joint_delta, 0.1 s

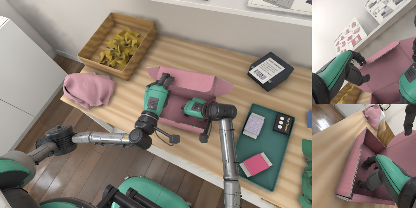R joints 45 23 -35 77 68 -73 -65, 556 -79 18, 15 2 -99, 6 100 3, 43, tips 13 18 124, 23 77 125, 6 76 125, -10 41 65, -21 39 58. L joints 44 22 -65 111 -45 -79 76, 562 15 196, 80 10 -59, -59 -7 -81, 38, tips 15 -23 124, 23 -75 124, 5 -77 125, -10 -40 65, -22 -39 59. Torso joints 231. Base. Camera 273 -211 776, 31 36 -88, 46 -87 -19

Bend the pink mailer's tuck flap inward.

R497495497479499506485501t502499501i501499500m500500500r500500500l501500499 L497499508495524504495503t500505500i501499501m500499500r500500501l500500500 T499
